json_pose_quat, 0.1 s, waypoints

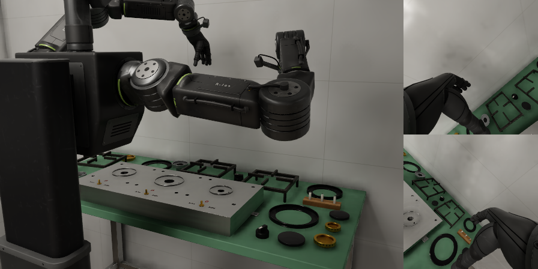R 397 -417 350, -4 5 -100, 99 13 -4, 81, tips 13 -11 103, 20 89 104, 5 90 105, -8 34 56, -18 32 51. L 566 -64 470, 0 0 -100, -100 0 0, 81, tips 13 10 103, 18 -89 104, 3 -90 105, -11 -90 102, -24 -88 86. Base. Camera -631 -715 521, 85 47 -22, 48 -88 -1
{"right": {"position": [0.397, -0.417, 0.350], "rotation": [0.033, -0.660, -0.751, -0.004], "gripper": 0.081, "thumb": [0.013, -0.011, 0.103], "index": [0.020, 0.089, 0.104], "middle": [0.005, 0.090, 0.105], "ring": [-0.008, 0.034, 0.056], "little": [-0.018, 0.032, 0.051]}, "left": {"position": [0.566, -0.064, 0.470], "rotation": [0.000, -0.707, 0.707, 0.001], "gripper": 0.081, "thumb": [0.013, 0.010, 0.103], "index": [0.018, -0.089, 0.104], "middle": [0.003, -0.090, 0.105], "ring": [-0.011, -0.090, 0.102], "little": [-0.024, -0.088, 0.086]}, "base": [0.000, 0.000, 0.000]}

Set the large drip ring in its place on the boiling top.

{"right": {"position": [0.413, -0.410, 0.317], "rotation": [0.058, -0.589, -0.806, -0.018], "thumb": [0.013, -0.010, 0.103], "ring": [-0.009, 0.034, 0.055], "little": [-0.017, 0.032, 0.051]}, "left": {"position": [0.566, -0.063, 0.470]}}
